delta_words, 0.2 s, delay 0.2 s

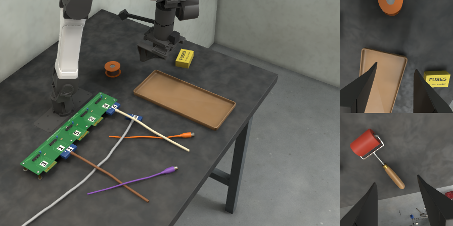R -360 855 317, 5 100 1, 56 -4 83, 75. L -67 869 1143, -10 99 4, 52 2 86, 69. Camera 1775, 0 71 71, 100 0 0

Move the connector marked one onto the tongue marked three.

L left 37 near 79 tipaway 3 tipleft 4 close 3
